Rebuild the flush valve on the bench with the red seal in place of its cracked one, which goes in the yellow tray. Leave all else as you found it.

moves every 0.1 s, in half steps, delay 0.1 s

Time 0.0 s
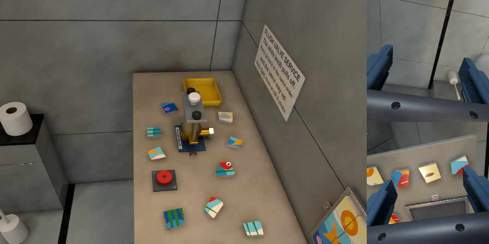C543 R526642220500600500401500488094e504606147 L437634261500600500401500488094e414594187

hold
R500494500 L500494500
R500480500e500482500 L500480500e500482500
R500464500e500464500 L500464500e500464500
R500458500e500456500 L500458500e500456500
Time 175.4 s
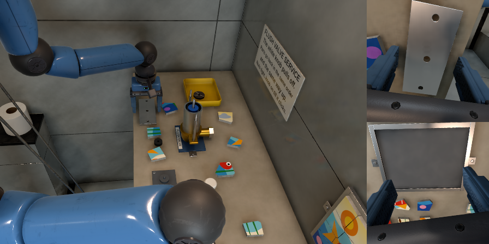C543 R508632294500600500471500596094e432596303 L479676452500600500401500486078e414596408

L500510500
hold
hold
hold
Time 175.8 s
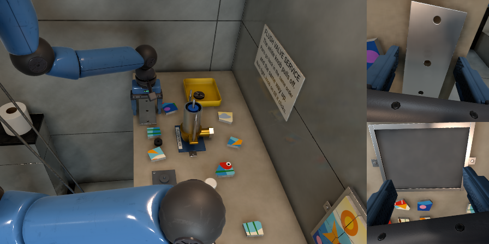C543 R508632294500600500471500596094e432596303 L479678452500600500401500486066e415596409

hold
hold
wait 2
L500484500
L504462498
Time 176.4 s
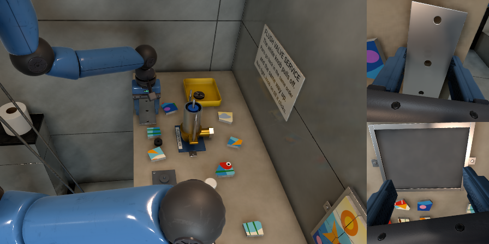C543 R508632294500600500471500596094e432596303 L479678452500600500401500486059e415596408

L513434490
L523412482
L530402474
L536402472
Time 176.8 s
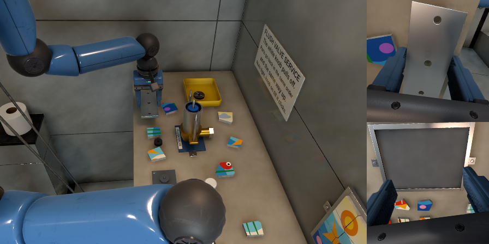C543 R508632294500600500471500596094e432596303 L481664450500600501401500486059e414596407

L540402470
L543404469
L548410464
L556420457
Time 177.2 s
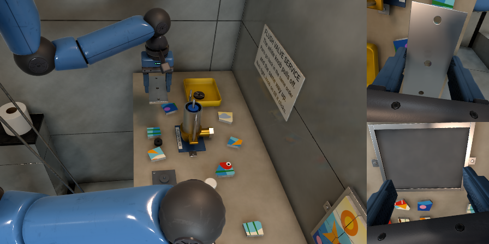C543 R508632294500600500471500596094e432596303 L490643443500600501401500486059e418596409

L567440448
L576462439
L580490438
L575510442
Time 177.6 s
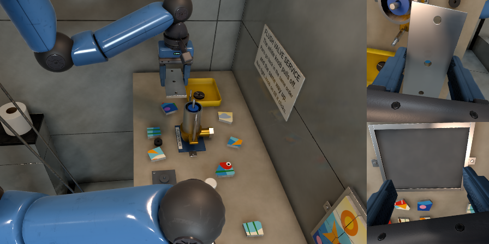C543 R508632294500600500471500596094e432596303 L504630432500600501401500486059e431594411

L557518456
L536514472
L514508487
hold
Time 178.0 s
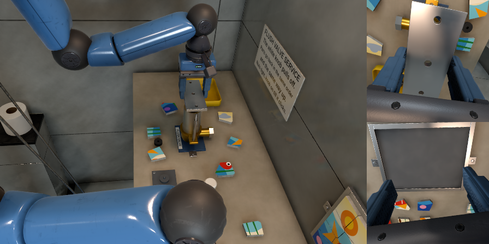C543 R508632294500600500471500596094e432596303 L518633421500600501401500486059e440591410

L498498501
hold
hold
L502502499
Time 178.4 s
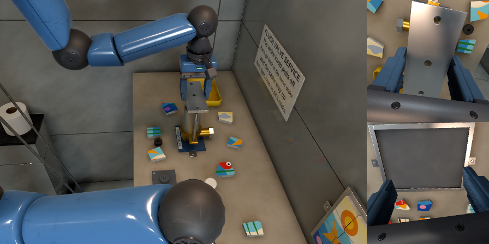C543 R508632294500600500471500596094e432596303 L517633421500600500401500486059e440591410

L500508500500502500500
L500512500
L498514501
L500516500
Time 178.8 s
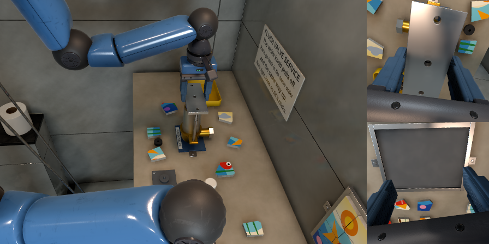C543 R508632294500600500471500596094e432596303 L518635421500600500401500487059e440591410

L500520500
L500520500
L498520501
L500516500
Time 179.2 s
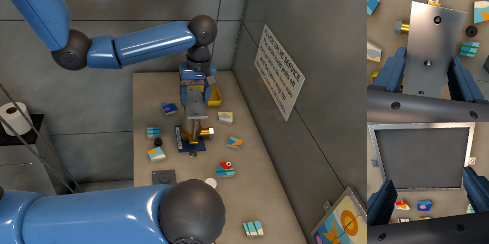C543 R508632294500600500471500596094e432596303 L518640421500600500401500487059e439592410

L500512500500500500514
L500506500
L500502500
hold
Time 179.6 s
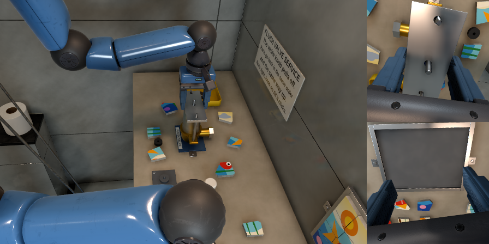C543 R508632294500600500471500596094e432596303 L518642421500600500401500487059e439592410

hold
hold
hold
L497484499
L493464499500500500474
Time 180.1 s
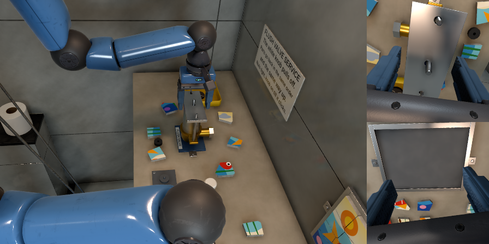C543 R508632294500600500471500596094e432596303 L518642421500600500401500487073e439592410

L473444492500498500500
L450436484
L438458481
L430496480498498501500
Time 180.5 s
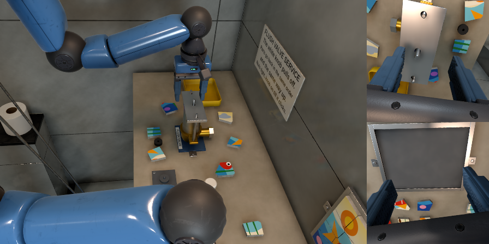C543 R508632294500600500471500596094e432596303 L510630419501600500401501486048e432594408

L433542481499496503500
L441578484
L453596487500498500500
L463600490500498500500
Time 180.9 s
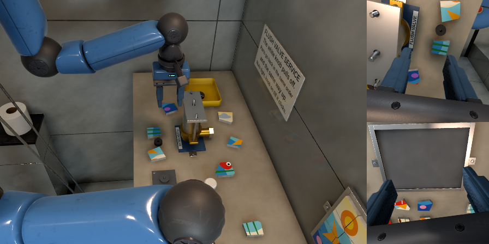C543 R508632294500600500471500596094e432596303 L498639415500600500401500485047e420596407

L475600491500498500500
L482594494
L490572498
L497546499
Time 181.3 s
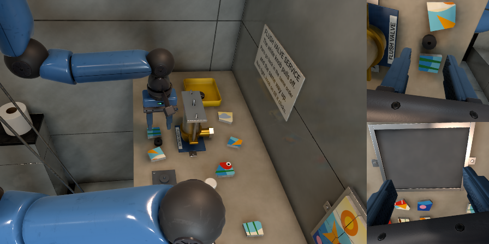C543 R508632294500600500471500596094e432596303 L491661414499600500401499483047e413597406

L500522500
hold
hold
hold
hold
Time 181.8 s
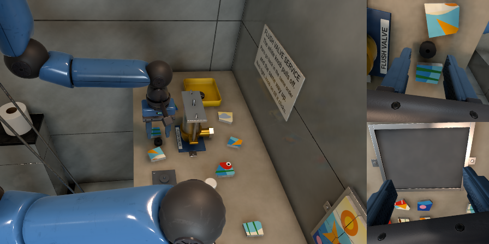C543 R508632294500600500471500596094e432596303 L491667414500600500401500483047e413597406

L500512500
L500526500
L500534500
L500536500
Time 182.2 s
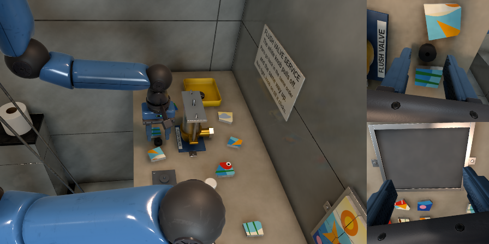C543 R508632294500600500471500596094e432596303 L491671414500600500401500483047e413597406

L500528500
L500518500500500500469
L500508500
L498504501
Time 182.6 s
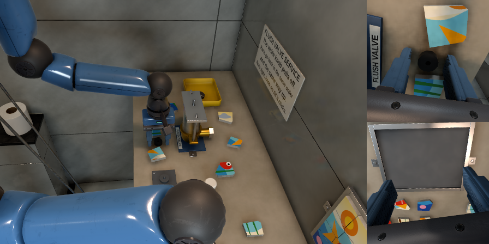C543 R508632294500600500471500596094e432596303 L491677414500600500401500483047e415596406

hold
hold
hold
hold
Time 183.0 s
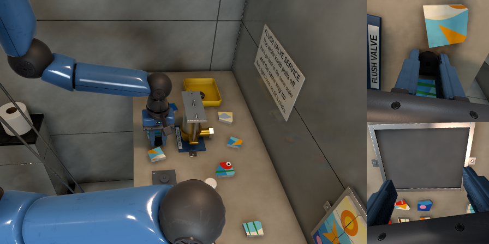C543 R508632294500600500471500596094e432596303 L491677414500600500401500483026e415596406

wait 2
L499484498
L502464499
L506438498
L510416498
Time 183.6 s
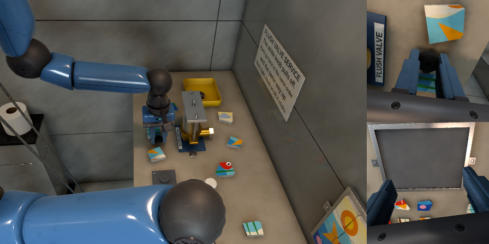C543 R508632294500600500471500596094e432596303 L491672413500600500401500483026e414596406

L518406497
L526402495
L532402493
L536406493500502500500
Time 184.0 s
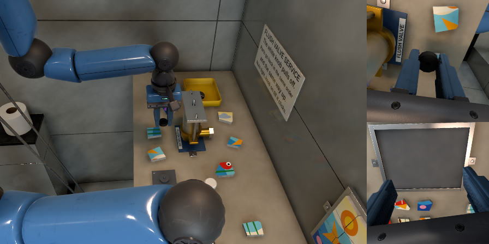C543 R508632294500600500471500596094e432596303 L497648412500600500401500483026e417596406

L548414490
L560426488
L572458485
L578490484500502500500
